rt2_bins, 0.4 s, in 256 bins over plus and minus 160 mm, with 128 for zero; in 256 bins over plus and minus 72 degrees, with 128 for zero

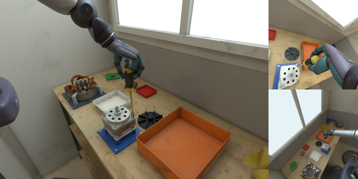R 507 -245 1124, -1 0 -100, 85 -53 -1, 26, tips 16 25 124, 23 66 125, 6 66 125, -10 42 56, -22 41 51. Base. Camera 221 -652 1360, 51 69 -51, 78 -62 -5

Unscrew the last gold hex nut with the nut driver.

0 128 128 128 129 128 184 225 128 128 128 128 128 128 128 128 128 128 128 128 128 128 128 128 128 128
